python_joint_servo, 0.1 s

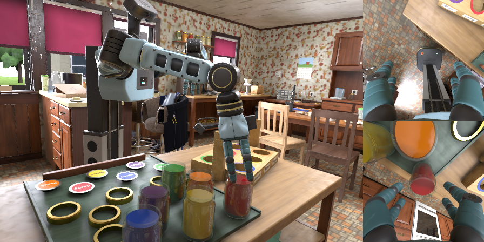R joints 105 58 -122 58 -70 64 79, 587 -499 126, 24 3 -97, -10 99 0, 77, tips 19 -47 131, 19 47 131, -19 47 131, -19 -47 131. L joints 103 43 -79 129 -70 99 -1, 320 102 258, 0 0 -100, 0 -100 0, 112, tips 19 66 131, 19 -66 131, -19 -66 131, -19 66 131. Torso joints 739. Base. Camera 587 -1066 340, -25 95 -19, 96 27 5
right.servo_j([1.830, 1.010, -2.128, 1.009, -1.224, 1.120, 1.382])
right.gripper.move(0.077)
right.move_thumb(0.019, -0.047, 0.131)
right.move_index(0.019, 0.047, 0.131)
right.move_middle(-0.019, 0.047, 0.131)
right.move_ring(-0.019, -0.047, 0.131)
left.servo_j([1.806, 0.743, -1.387, 2.248, -1.218, 1.724, -0.023])
left.gripper.move(0.112)
left.move_thumb(0.019, 0.066, 0.131)
left.move_index(0.019, -0.066, 0.131)
left.move_middle(-0.019, -0.066, 0.131)
left.move_ring(-0.019, 0.066, 0.131)
torso.move(0.739)
base.move(0.000, 0.000, 0.000)

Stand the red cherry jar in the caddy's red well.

right.servo_j([1.767, 1.000, -2.125, 0.992, -1.212, 1.066, 1.370])
right.gripper.move(0.078)
